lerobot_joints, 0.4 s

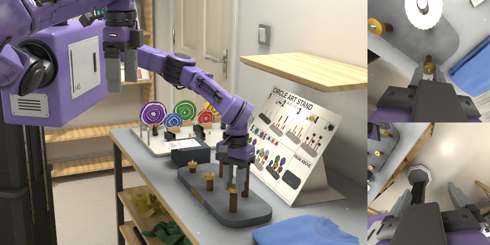R joints 153 70 61 128 78 130 -170, 335 -255 429, 0 0 -100, 0 -100 0, 94. L joints 75 -1 90 52 -72 -98 150, 564 -42 103, 0 0 -100, 91 -41 0, 27. Torso joints 815. Base. Camera 707 -1243 665, -22 93 -30, 97 23 0
{"right_j1.pos": 153.5, "right_j2.pos": 70.1, "right_j3.pos": 61.4, "right_j4.pos": 127.7, "right_j5.pos": 78.4, "right_j6.pos": 129.8, "right_j7.pos": -170.4, "right_grip.pos": 100, "left_j1.pos": 75.3, "left_j2.pos": -1.5, "left_j3.pos": 90.2, "left_j4.pos": 52.0, "left_j5.pos": -72.2, "left_j6.pos": -98.0, "left_j7.pos": 150.3, "left_grip.pos": 29, "t1.pos": 815.2, "forward.pos": 0.0, "left.pos": 0.0, "turn_left.pos": 0.0}

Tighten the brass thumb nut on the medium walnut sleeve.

{"right_j1.pos": 153.6, "right_j2.pos": 70.0, "right_j3.pos": 61.4, "right_j4.pos": 127.6, "right_j5.pos": 78.5, "right_j6.pos": 129.9, "right_j7.pos": -170.4, "right_grip.pos": 100, "left_j1.pos": 73.4, "left_j2.pos": -1.4, "left_j3.pos": 93.7, "left_j4.pos": 52.4, "left_j5.pos": -75.0, "left_j6.pos": -100.1, "left_j7.pos": 103.8, "left_grip.pos": 21, "t1.pos": 814.6, "forward.pos": 0.1, "left.pos": 0.0, "turn_left.pos": 0.0}
